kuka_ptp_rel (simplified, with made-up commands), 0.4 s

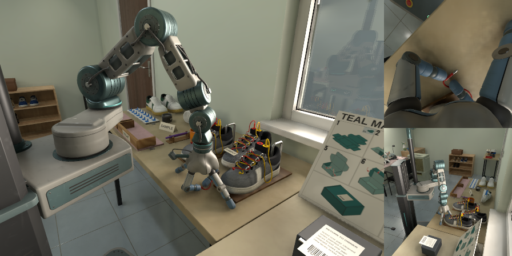R joints -31 104 45 113 0 22 -60, 305 -249 -13, 1 0 -100, 97 -23 1, 14, tips 0 -16 128, 130 0 132, 0 17 127, -130 0 132. Torso joints 591. Base. Camera -229 -583 456, 77 54 -35, 58 -82 0

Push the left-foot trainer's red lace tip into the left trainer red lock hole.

GRIP(0.0)
SET_thumb({thumb_x 0.0, thumb_y 9.1, thumb_z -0.5})
SET_index({index_x -4.3, index_y 0.0, index_z 4.4})
SET_middle({middle_x 0.0, middle_y -8.0, middle_z 0.2})
SET_ring({ring_x 1.3, ring_y 0.0, ring_z 1.4})
